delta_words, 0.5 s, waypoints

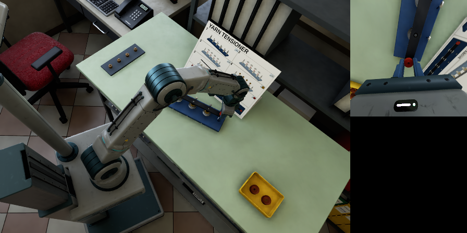R 296 947 506, 0 100 0, 16 0 99, 23. Base. Camera 1040, 7 89 45, 100 -7 0

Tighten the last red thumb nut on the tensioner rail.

R near 1 cw 64 close 5
